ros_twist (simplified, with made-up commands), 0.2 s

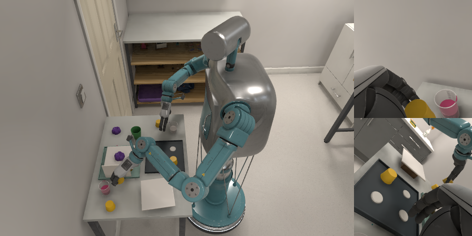R 338 -93 93, 12 13 -98, 25 95 16, 57, tips 15 11 125, 22 83 126, 4 83 125. L 552 256 124, 32 -12 -94, -60 -79 -10, 34, tips 15 -21 125, 21 -70 125, 4 -70 125. Base. Camera 311 892 1118, -3 -71 -70, -100 5 -1

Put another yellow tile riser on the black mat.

right_twist: {linear: {x: 0.028, y: -0.181, z: -0.020}, angular: {x: -0.16, y: -0.40, z: 0.49}}
right_gripper: {position: 0.057}
right_thumb: {thumb_x: 0.000, thumb_y: 0.000, thumb_z: 0.000}
right_index: {index_x: 0.000, index_y: 0.000, index_z: 0.000}
right_middle: {middle_x: 0.000, middle_y: 0.000, middle_z: 0.000}
left_twist: {linear: {x: -0.080, y: -0.067, z: 0.132}, angular: {x: -0.04, y: -0.01, z: -0.43}}
left_gripper: {position: 0.019}
left_thumb: {thumb_x: 0.000, thumb_y: -0.005, thumb_z: 0.000}
left_index: {index_x: -0.004, index_y: 0.006, index_z: 0.000}
left_middle: {middle_x: 0.000, middle_y: 0.000, middle_z: 0.000}
cmd_vel: {linear: {x: 0.000, y: 0.000}, angular: {z: 0.00}}
